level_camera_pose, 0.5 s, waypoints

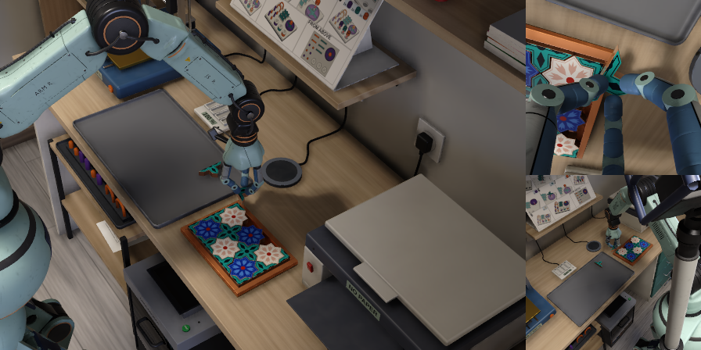R -12 1301 1348, 0 100 0, 92 0 39, 13, tips 0 -14 147, 13 8 147, -12 7 147. Base. Camera 1372, 2 68 73, 100 -3 0
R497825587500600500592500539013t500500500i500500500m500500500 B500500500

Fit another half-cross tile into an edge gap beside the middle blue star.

R503825577501600500582499442000t500507497i492495496m506496496
